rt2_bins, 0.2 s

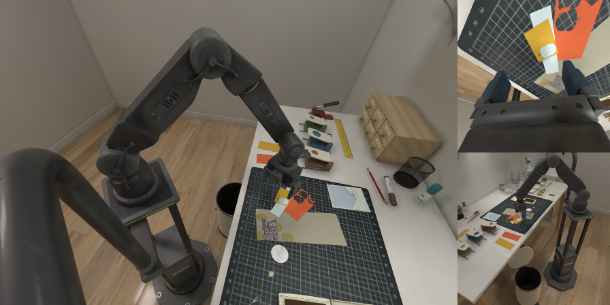R 416 -169 840, -1 1 -100, 24 -97 -1, 94. Camera 61 -429 1390, 36 62 -70, 86 -50 0

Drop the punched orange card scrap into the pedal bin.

0 135 110 117 128 126 131 0
